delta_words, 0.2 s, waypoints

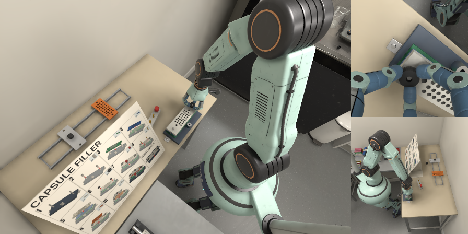R 180 732 474, 0 100 0, -49 0 -87, 21, tips 0 -18 147, 16 9 147, -16 10 146. Base. Camera 812, 11 87 47, 99 -13 0

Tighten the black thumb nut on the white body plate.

R right 0 cw 28 close 15t500508496i489494494m510493494 B500500500
